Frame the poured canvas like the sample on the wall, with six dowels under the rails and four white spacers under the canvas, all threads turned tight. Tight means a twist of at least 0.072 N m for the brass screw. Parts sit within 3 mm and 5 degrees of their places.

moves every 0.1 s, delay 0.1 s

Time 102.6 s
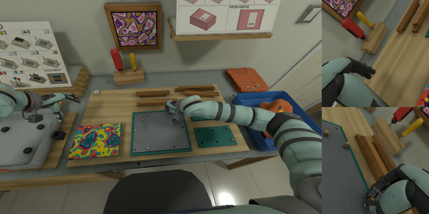C555 R513635337494600506443492582006t513530604i518548605m503548605e599586293 L408603318500600500473500404080t513510603i518411604m503410605e368529237

hold
R501494499i500504500
R501486499t500498500
R508484495500499500500
R522489487500497500500
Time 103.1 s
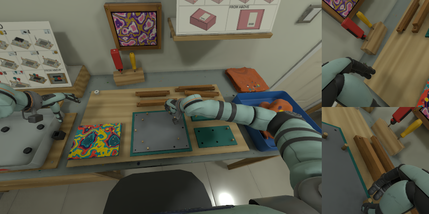C555 R513631337494600506443492582016t513525604i518554605m503554605e601584293 L408603318500600500473500404080t513510603i518411604m503410605e368529237

R535495481499496500500
R542498478499496499500
R545500477499496499500
R545501476499495499500
R545501476499495498500
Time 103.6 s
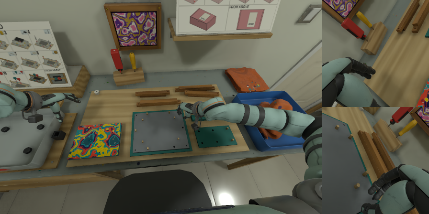C555 R533630327495600505437493577017t513525604i518554605m503554605e620572278 L408603318500600500473500404080t513510603i518411604m503410605e368529237

R544500476498496498500
R544500476498496499500
R545500477499495499500
R545501477499495498500
R544501476499496498500
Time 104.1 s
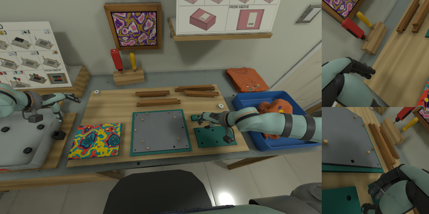C555 R557630314497600503430496572017t513524604i518554605m503554605e632552261 L408603318500600500473500404080t513510603i518411604m503410605e368529237

R544500476499496499500
R543500476498495499500
R536501480498496499500
R524500487499498499500
R516499490500498499500
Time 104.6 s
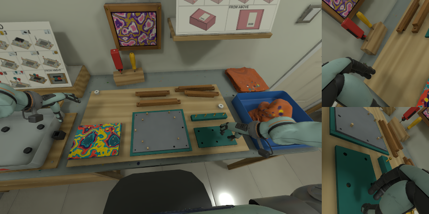C555 R579631303499600501425499566017t513524604i518554605m503554605e632534252 L408603319500600500473500404080t513510603i518411604m503410605e368529237

R514500491499498499500
R513500493499498500500 Le501499500
R510503495500498500500
R504508497
R501504500
